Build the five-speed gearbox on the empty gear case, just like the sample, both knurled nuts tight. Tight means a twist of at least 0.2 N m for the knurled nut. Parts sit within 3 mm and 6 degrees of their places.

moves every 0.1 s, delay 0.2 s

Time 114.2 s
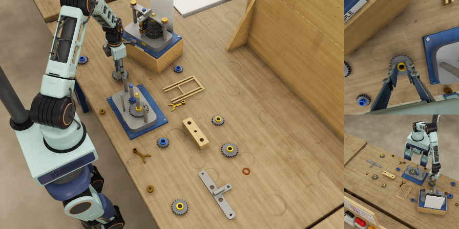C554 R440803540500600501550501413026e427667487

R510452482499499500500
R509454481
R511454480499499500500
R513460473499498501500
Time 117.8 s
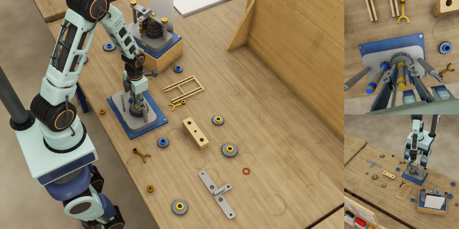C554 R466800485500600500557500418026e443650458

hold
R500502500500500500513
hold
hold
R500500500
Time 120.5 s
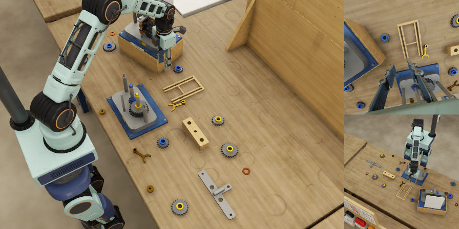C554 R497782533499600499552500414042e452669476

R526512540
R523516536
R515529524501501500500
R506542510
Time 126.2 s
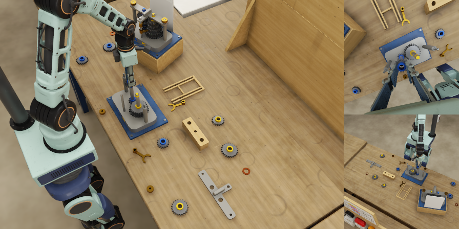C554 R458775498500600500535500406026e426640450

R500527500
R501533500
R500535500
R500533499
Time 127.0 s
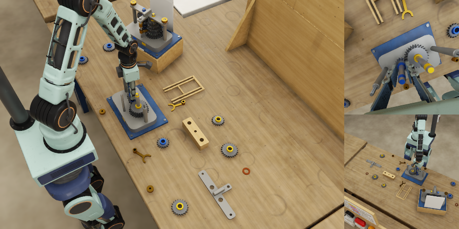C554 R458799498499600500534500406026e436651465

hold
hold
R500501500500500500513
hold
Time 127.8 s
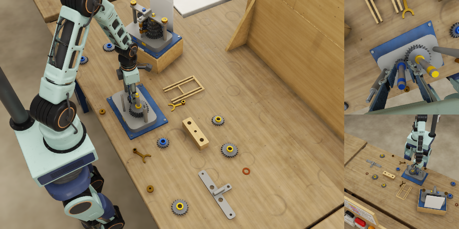C554 R458801498500600500534500406038e437652466

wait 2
R499492500
R500481500
R500469500
R500462500
R500460500
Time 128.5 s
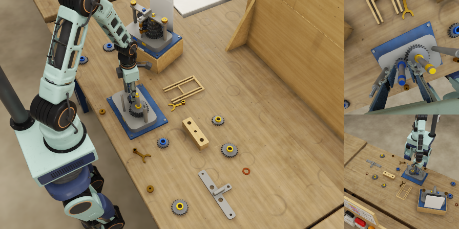C554 R458795498500600500534500406039e433647461

R500461500
R501469500
R501479500
R500489500
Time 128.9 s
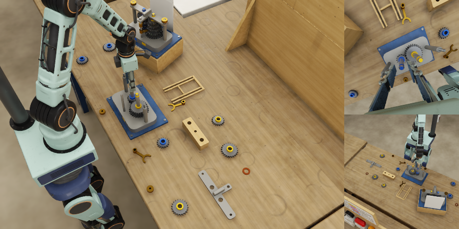C554 R458778498500600501535501406039e427640450

R500496500
hold
hold
B499500500
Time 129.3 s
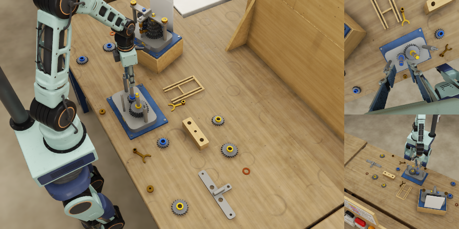C554 R458774498500600500534500406039e426639448

B490500499
B476500497
B466501496
B467501496
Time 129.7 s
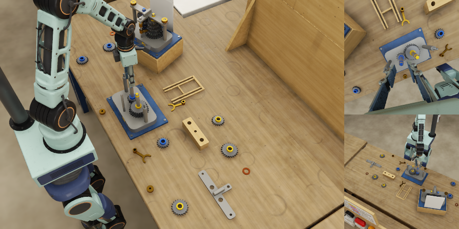C554 R457774497499600500534500406039e422639446

B478500498
hold
hold
hold
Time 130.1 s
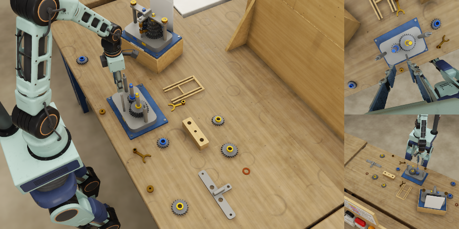C554 R446774490500600500533500406039e413639441

hold
hold
hold
R513501502500510500494
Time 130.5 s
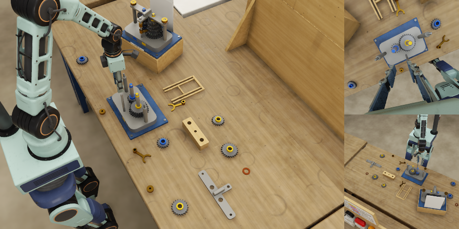C554 R447774490500600500533500406039e414639441

R527501504500520500500
R540502506500530500500
R548502508500536500500
R550505508500538500500
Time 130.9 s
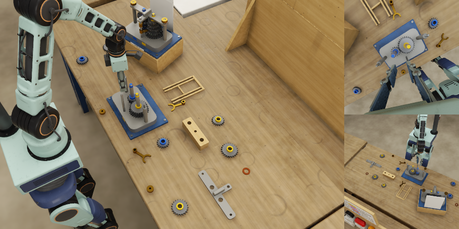C554 R455774491500600500514500401033e418642445

R550510508500538499500
R548518508499537499500
R545524508500534499500
R543528507500532499500
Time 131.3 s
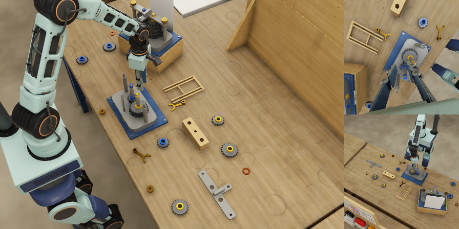C554 R476777495499600500458500409033e428651455

R541530506500531499500
R540532506500531499500
R540532507501531498500
R540532507501531498500
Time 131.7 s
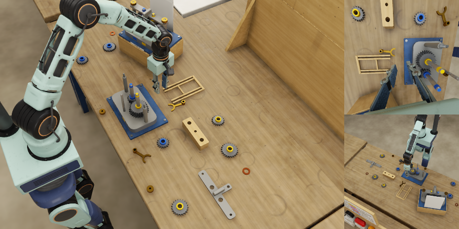C554 R495790498499600499420498440033e439666466

R538530506500529499500
R532525505500524499500
R523518504501517499500
R512509502501509499500
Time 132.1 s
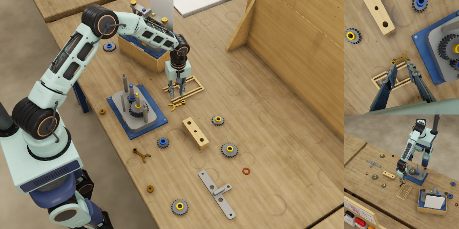C554 R513804501499600499401499484033e449683472

R504503501
hold
hold
R500509500500500499500
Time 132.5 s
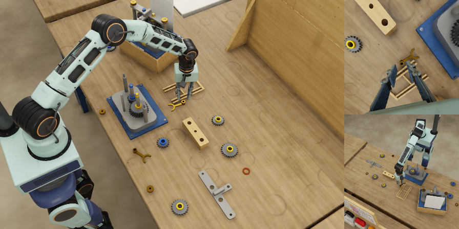C554 R516807501499600500400499493033e451687472

R500518500
R499521500
R500516500
R500511499
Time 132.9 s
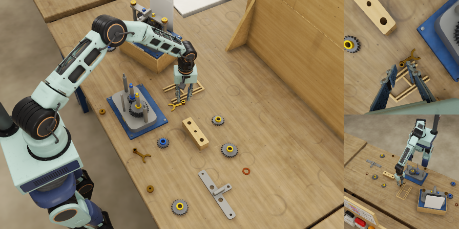C554 R516812501500600500400500493033e452690473

R500505500
R500502500
R500503500500500500467
hold
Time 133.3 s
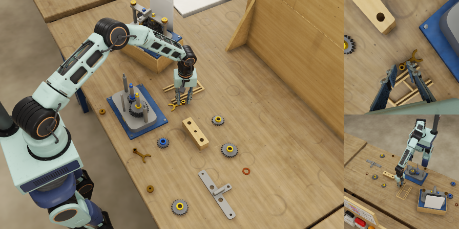C554 R516815501500600500400500492033e452692473

hold
hold
hold
hold
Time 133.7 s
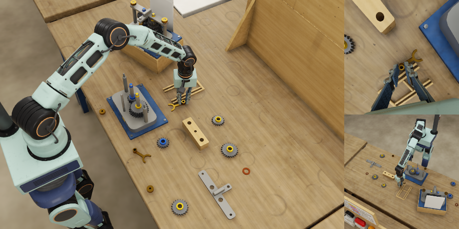C554 R516816501500600500400500492017e452692473

hold
hold
R498488499500498500500
R495474498500494500500
R485465497500481500500
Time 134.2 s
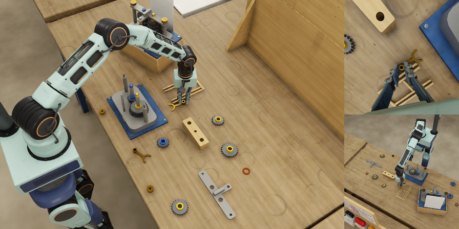C554 R516815501500600500400500492016e452691473

R474465494500467500500
R468468492500460500500
R465471492499457501500
R465474492499457501500
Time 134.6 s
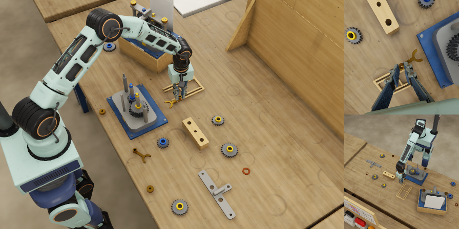C554 R508801499501600501409501458016e445673468

R466475492499457501500
R466475491499457501500
R466474492499457502500
R466474492500456502500
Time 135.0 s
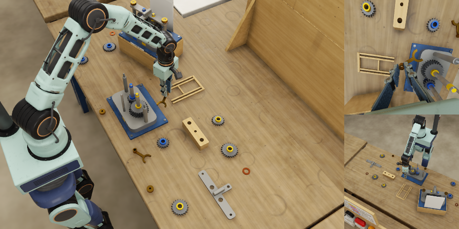C554 R493790496502600500454501411016e437658459

R467475492500457501500
R466477491499457501500
R465480491499456501500
R466486492499457501500
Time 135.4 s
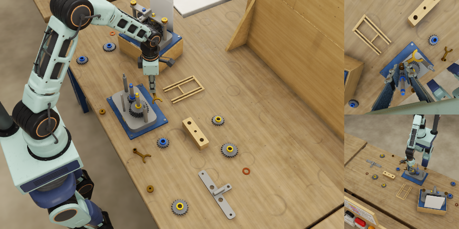C554 R478779492501600501518501402016e429647447

R467490492500457501500
R467495492500457501500
R468498492500459501500
R473499493499466501500
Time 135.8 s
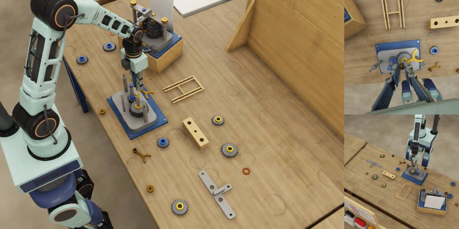C554 R461773488501600501579500439016e423641438

R480499495499475500500
R490500498500487501500
R497500500500496501500
hold
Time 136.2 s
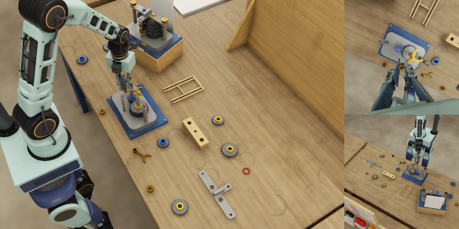C554 R453773486501600500596499473016e420639435

hold
R494503497
R489506495
R491507496
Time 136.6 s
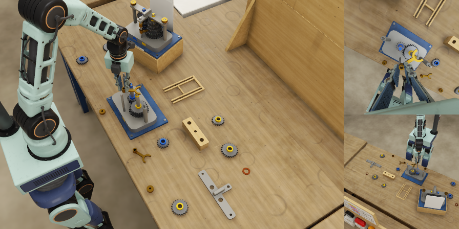C554 R452773486500600500597500474016e420639435

R496507499
R500508499
R500509499
R500515500
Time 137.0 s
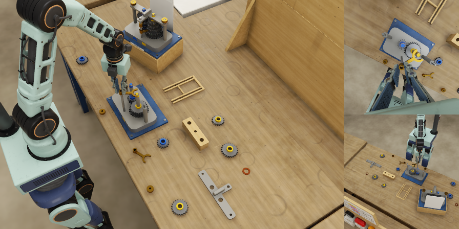C554 R449777484500600500597500474016e420639436

R499522500
R500527500
R500529500
R500527500
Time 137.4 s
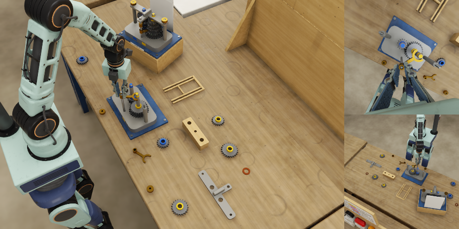C554 R449784484500600500596500474016e425643442

R499524500
R499517500
R500511500
R501508499
